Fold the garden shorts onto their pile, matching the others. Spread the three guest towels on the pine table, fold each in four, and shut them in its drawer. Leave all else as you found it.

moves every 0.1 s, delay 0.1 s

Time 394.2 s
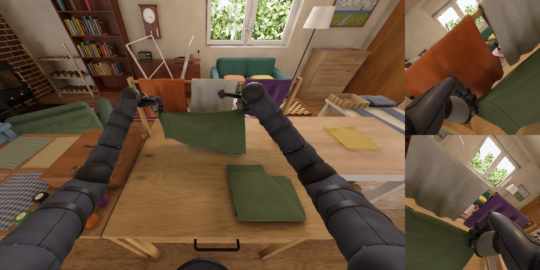C542 R548586389506597525521474594000t515544622i522555627m503553625r488547622l472549610e586587301 L445599409506597525478526406000t517462624i522446627m502453625r488453622l473451609e421590303 E500541

hold
hold
hold
hold
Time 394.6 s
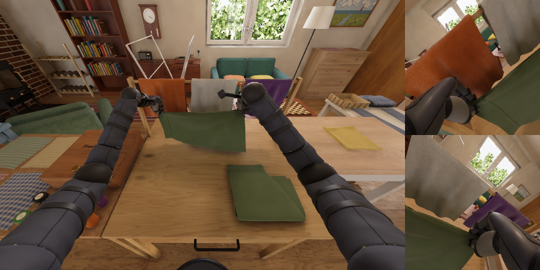C542 R548586389506597525521474594000t515544622i522555627m503553625r488547622l472549610e586587301 L445599409506597525478526406000t517462624i522446627m502453625r488453622l473451609e421590303 E500541

hold
hold
hold
hold
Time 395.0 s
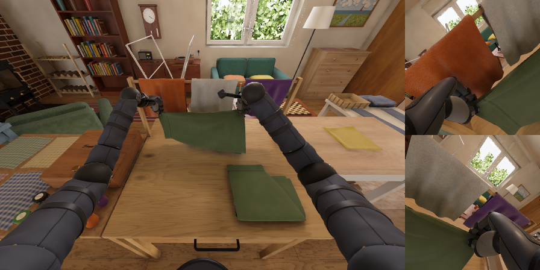C542 R548586389506597525521474594000t515544622i522555627m503553625r488547622l472549610e586587301 L445599409506597525478526406000t517462624i522446627m502453625r488453622l473451609e421590303 E500541

hold
hold
hold
hold
